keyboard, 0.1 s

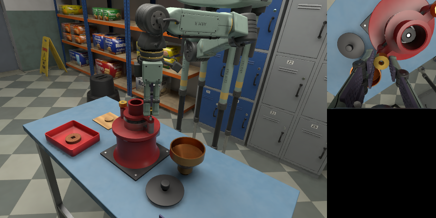R -25 292 555, 0 100 0, -14 0 99, 26. Camera 512, 2 47 88, 100 -5 0

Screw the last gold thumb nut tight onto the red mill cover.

> d1 f3 x26
